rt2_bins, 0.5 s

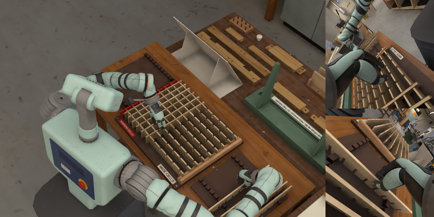R 413 -453 40, 0 0 -100, 21 98 0, 2, tips 13 31 104, 18 45 106, 3 46 106. L 346 -44 152, 0 0 -100, 20 98 0, 20, tips 12 -23 105, 18 -56 106, 3 -56 106. Base. Camera -418 -753 1585, 46 41 -78, 66 -75 0

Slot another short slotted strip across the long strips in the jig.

0 128 128 167 128 128 128 255 128 130 127 128 127 127 128 127 127 128 128 128 128 128 128 191 128 128 128 128 128 128 128 128 128 128 128 128
